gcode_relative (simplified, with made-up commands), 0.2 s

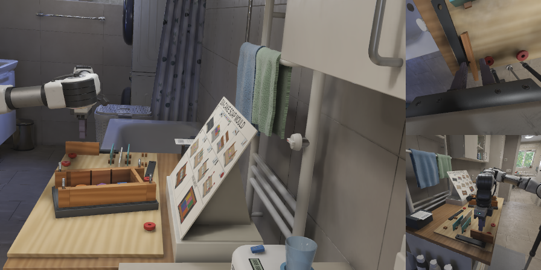R 554 278 94, 0 0 -100, -4 -100 0, 26. Camera 760 -1424 552, 14 96 -25, 99 -13 7

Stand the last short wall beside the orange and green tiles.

G91 G1 X-2.2 Y4.4 Z-5.8 A0.2 B0.2 C0.4 S26.4
